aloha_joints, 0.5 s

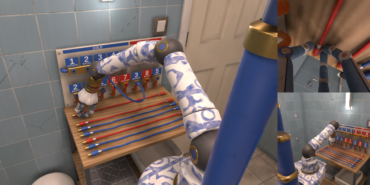R joints 17 58 45 82 -35 40 -137, 647 169 20, 20 29 -94, -97 21 -14, 16, tips 0 -32 147, 7 3 148, -7 4 148. Torso joints 461. Base. Camera -172 389 675, 70 -46 -54, -52 -85 4
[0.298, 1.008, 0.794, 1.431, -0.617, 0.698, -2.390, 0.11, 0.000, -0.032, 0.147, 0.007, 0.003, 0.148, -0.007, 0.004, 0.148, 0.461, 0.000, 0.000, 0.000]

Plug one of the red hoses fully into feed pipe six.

[0.291, 1.026, 0.783, 1.424, -0.626, 0.682, -2.388, 0.00, 0.000, -0.021, 0.144, -0.004, -0.002, 0.142, 0.004, -0.003, 0.141, 0.461, 0.000, 0.000, 0.000]
